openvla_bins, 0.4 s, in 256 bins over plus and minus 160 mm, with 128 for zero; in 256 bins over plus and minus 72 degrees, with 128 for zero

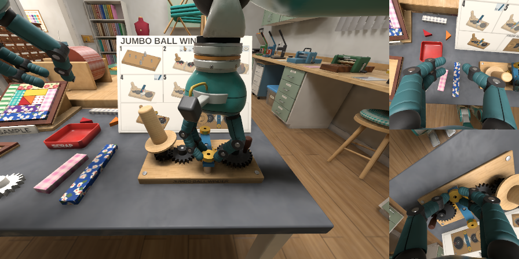R 28 43 265, 0 84 54, -91 -23 35, 16, tips 0 -17 145, 12 16 146, -12 16 147. L -245 -94 238, -1 37 93, 100 -2 1, 31, tips 0 24 145, 12 -24 147, -12 -24 147. Base. Head 0 32. Camera 251, 0 -85 -53

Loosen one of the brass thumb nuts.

129 128 130 128 52 79 3 128 128 128 128 128 128 128 128 128 128 128 128 128 128 128 63 128 128 128 128 128 128 128 128 128 128 128 128 128 128
